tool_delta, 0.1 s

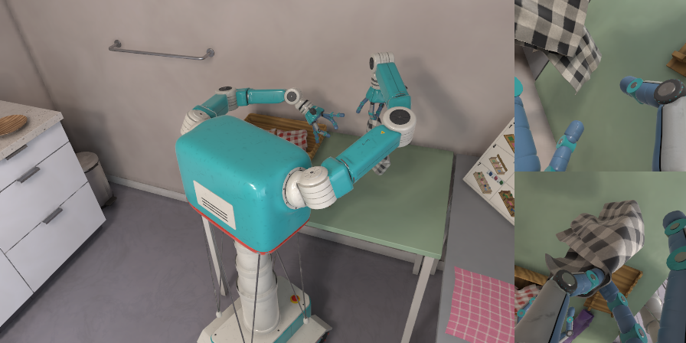R 374 794 1268, 0 100 -1, -70 0 -71, 0, tips 0 -4 122, 76 0 122, 0 6 121, -75 0 122. L 227 904 1361, 68 56 -47, -57 0 -82, 53, tips 0 33 123, 97 0 108, 0 -33 123, -97 0 108. Base. Camera 1095, -6 62 78, 100 9 0

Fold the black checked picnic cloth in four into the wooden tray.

R496505500500499495500t500517488i499500500m500480486r500500500 L499503499498502501501t500500500i500500500m500500500r500500500
